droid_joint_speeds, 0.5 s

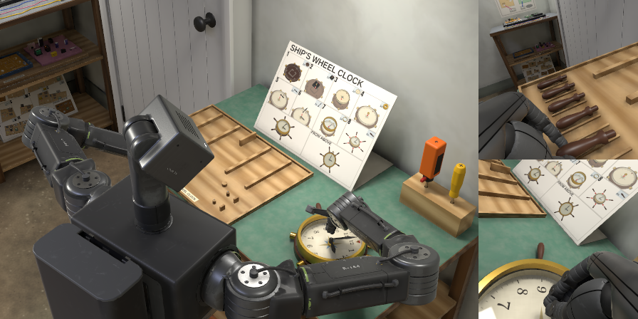R joints 87 44 -106 103 56 -40 62, 551 -102 863, -6 20 -98, 95 31 1, 0, tips 14 41 103, 20 46 105, 5 37 102, -9 37 47, -18 35 42. L joints 88 73 -118 109 28 -66 148, 517 426 836, 45 -12 -88, -25 -97 0, 4, tips 13 -27 105, 13 -49 106, 6 -37 55, -8 -35 49, -18 -34 45. Torso joints 686. Base. Camera -530 -652 2054, 61 48 -63, 61 -79 -1

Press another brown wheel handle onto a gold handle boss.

[-0.01, -0.01, 0.00, -0.01, 0.00, 0.01, -0.01, 1.00, 0.000, 0.000, 0.000, 0.000, 0.000, 0.000, 0.000, 0.000, 0.000, 0.000, 0.000, 0.000, 0.000, 0.000, 0.000, -0.08, -0.15, 0.08, 0.34, -0.15, -0.03, -0.11, 1.00, 0.002, -0.001, 0.000, 0.000, 0.000, 0.000, 0.000, 0.000, 0.002, 0.000, 0.000, 0.002, 0.000, 0.000, 0.002, 0.000, 0.000, 0.000, 0.000]
